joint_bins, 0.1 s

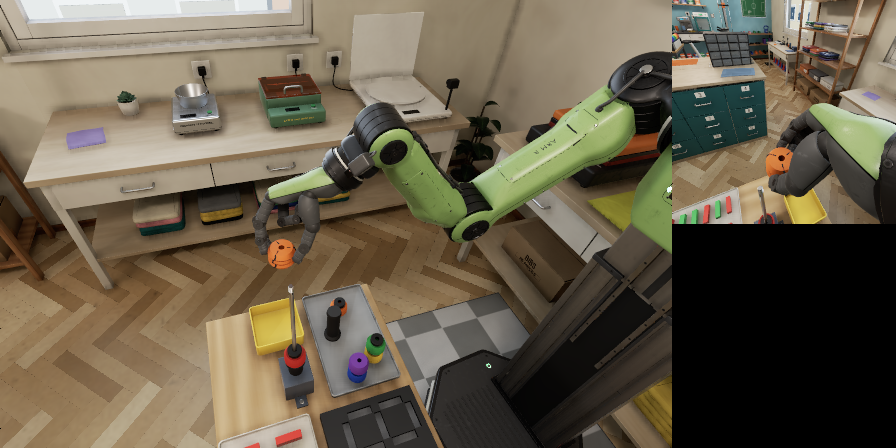R joints 45 7 96 -95 51, 683 -202 391, 34 36 -87, 73 -69 0, 35, tips 15 21 124, 23 71 125, 6 71 125, -10 42 56. Torso joints 816. Base. Camera 772 172 815, -31 -65 -69, -92 38 5

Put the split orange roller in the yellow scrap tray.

125 135 124 133 136 54 128 128 128 128 128 128 128 128 128 128 128 128 128 128 128 128
